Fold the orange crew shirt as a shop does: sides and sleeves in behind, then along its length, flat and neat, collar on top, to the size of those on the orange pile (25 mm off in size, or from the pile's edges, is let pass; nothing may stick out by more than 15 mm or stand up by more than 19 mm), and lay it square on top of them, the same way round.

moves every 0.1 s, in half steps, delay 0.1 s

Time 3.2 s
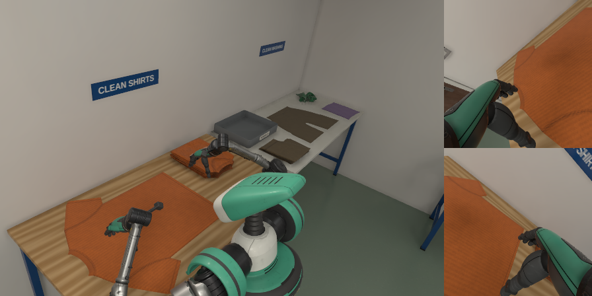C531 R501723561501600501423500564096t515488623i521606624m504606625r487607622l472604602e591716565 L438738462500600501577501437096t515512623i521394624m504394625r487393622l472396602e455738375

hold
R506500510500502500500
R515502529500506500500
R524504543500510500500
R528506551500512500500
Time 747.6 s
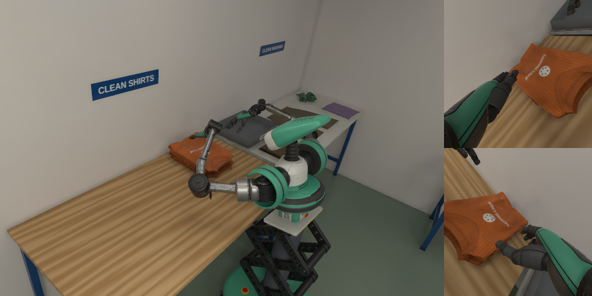C531 R559736700500600500406500533052t571561604i525628611m504627621r485615619l468598605e662715686 L506735636500600500551500414029t556396574i527357596m504347602r483358601l460377585e503731542

Rt489518487i501505495m500509491r499510491l496515487
Rt492504500m500503497r499507493l498507493
R498500499t496501501l499502497 L499500502l500500499
R486508505501500504500i500501499l500502498 L493506513503498503500r500501500l500499498
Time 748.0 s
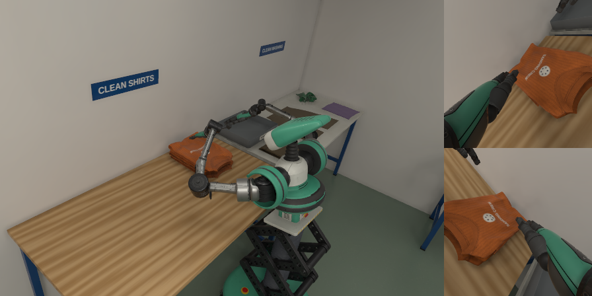C531 R559736700500600500406500533031t560602574i527643598m504653602r483642601l460622586e662715686 L506735636500600500551500414029t556396574i527357596m504347602r483358601l460377585e503731542

R471516509502502507500t499501499l500502497 L483516527505498503500r499497496
R460522512502504509500 L478522536507496504500l500498498
R455522513504504509500 L478524538509496504500
R455526513504504509500 L477524540509496506500l500499499
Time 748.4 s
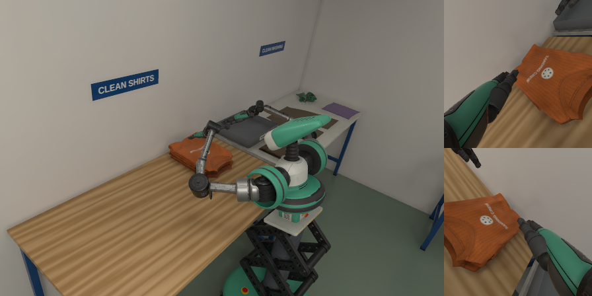C531 R554739702496600501406496534030t556604574i527644597m504654602r482644598l461621587e659716686 L503737640498600503552504415029t556396574i527357596m504347602r483359602l460378586e503732544

R453526515504504509500 L475524541509496506500r500497496l500499498
R448528516505504512500e472506503 L474528545511496507500r500501500
R446530517505506512500 L469532548511496507500r500497496e505510514
R442532518507506514500 L468534552513494507500l500499499
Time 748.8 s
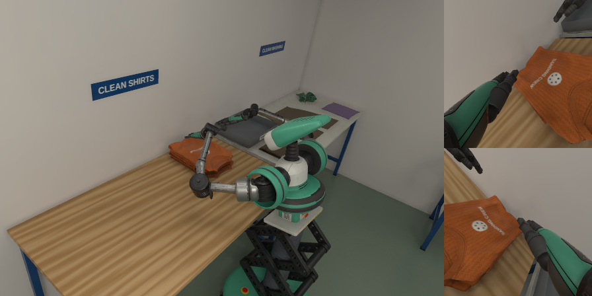C531 R544744705490599504408489537030t556604574i527644597m504654602r482644598l461621588e653718687 L498742649494599509554511417029t556396574i527357596m504347602r483359602l461377586e504735547

R439536519507506514500 L468532554512494509500l499499498
R437540521507506514500 L466538553512494509500
R437540521505506514500 L465538555512494509500
R436542523507506512500 L463542554514494510500
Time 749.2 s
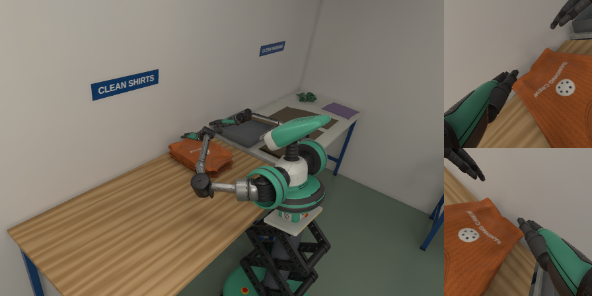C531 R531751709481598508410480540030t556604574i527644597m504654602r482644598l461621588e646721687 L491750660488598516556520420029t556396574i527357596m504347602r483358601l460378587e506737552

R438542523507506512500 L464542553512494509500l500498498
R443544522507506512500 L464542551513496507500
R448542524505506512500 L466542545511496507500l500498497
R456544526506506510500 L468544537509496506500
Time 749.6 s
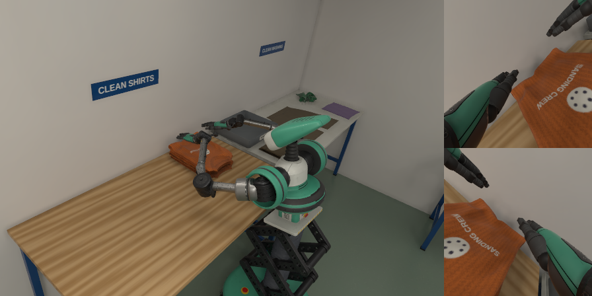C531 R518760713474596513414471542030t556604574i527644597m504654602r482644598l461621588e636726686 L483758671482596523558529424029t556396574i527357596m504347602r483358601l460378586e509741558

R462542525504504507500 L469540531507496506500
R469540525504504507500e468514490 L470538527507496506500e511506520
R471536524 L471536524507496504500
R476534521503502505500 L475534518505498503500l499498498
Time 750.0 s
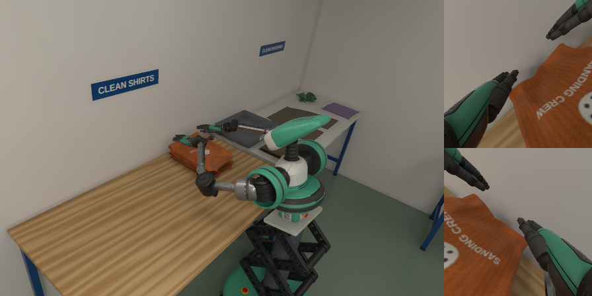C531 R510769718469594516417466543030t556604574i527644597m504654602r482644598l461621588e628730683 L477767679478594527559534427029t556396574i527357596m504347602r483358601l461379588e512743563

R481534516503502505500 L481532516503498503500
R489530512 L487530509l499498497
R497526505 L495528505l500498497
R500524500 L498526499l500499499
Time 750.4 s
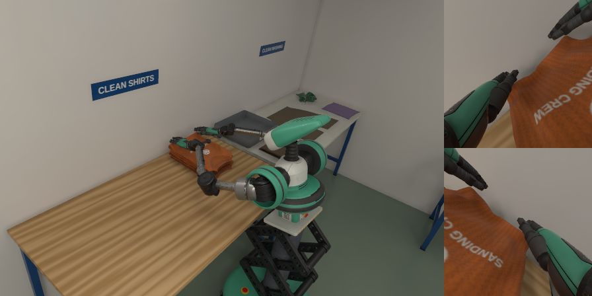C531 R506775722467593517418463544030t556604574i527644597m504654602r482644598l461621588e623733681 L472773682476593528559537428029t556396574i527357596m504347602r483358601l460377586e514745566

R500522500 L501524498l500501500
R500522500 L501522498
R500522500 L500520500
R500518500 L500516500
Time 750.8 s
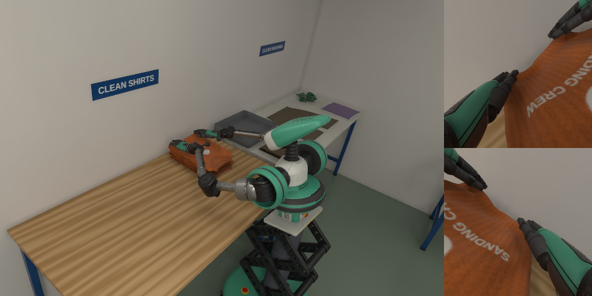C531 R506780722467593518418463544030t556604574i527644597m504654602r482644598l461621588e623735680 L472779682476593529559537428029t556396574i527357596m504347602r483358601l460378585e515747566

R500514500 L502514501l500500501
R500512500 L500514500
R500512500 L500514500l500499500
R501512498 L501512498
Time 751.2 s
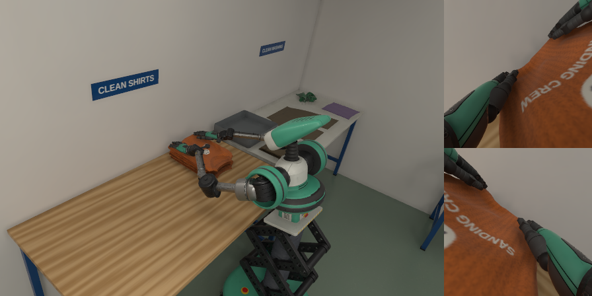C531 R505784722467593518418462544030t556604574i527644597m504654602r482644598l461621588e622737680 L472782682476593529559537428029t556396574i527357596m504347602r483358601l460377585e516748566

R501510498 L502510499
R500508500 L501508498l500501500
R500506500 L500506500r500501500
R502506501 L500504500i500500501r500497496
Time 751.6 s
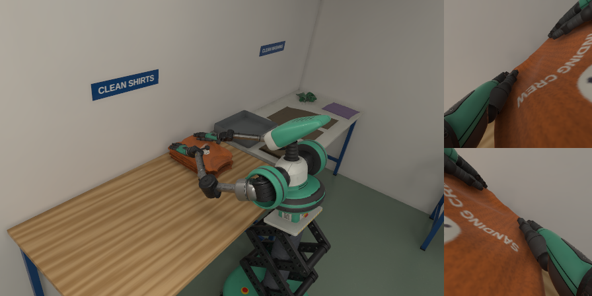C531 R505786722467593518418462544030t556604574i527644597m504654602r482644598l461621588e622738679 L472784682476593529559537429030t556396574i527356596m504346602r483358601l460377585e516749566

hold
hold
R500498500 Li500501500
Li500500499
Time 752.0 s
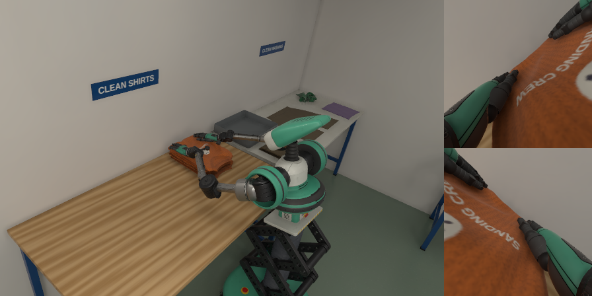C531 R506787722467593518418462544030t556604574i527644597m504654602r482645598l461621588e622738679 L472785682476593529559537429030t556396574i527356596m504346602r483358601l460377585e516749566

R500500500 L500500500i500501500
R500502500 L500502500i500501502
R500504500 L500504500i499502502
R500504500 L500506500i499502502
